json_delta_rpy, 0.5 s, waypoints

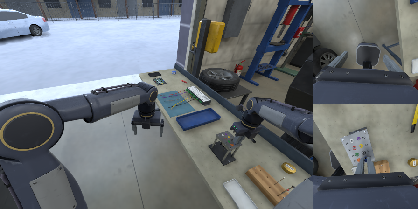R 475 -363 153, -1 0 -100, 24 -97 -1, 9. L 438 80 216, 0 0 -100, 0 -100 0, 110. Base. Camera 59 6 685, 78 7 -62, 9 -100 0

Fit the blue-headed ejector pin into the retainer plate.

{"right": {"position": {"x": -0.3, "y": -0.5, "z": -11.1}, "rotation": {"roll": 0.0, "pitch": -0.2, "yaw": 0.0}, "grip": 0.17}, "base": {"forward": 0.1, "left": 0.1, "turn_left": 0.0}}
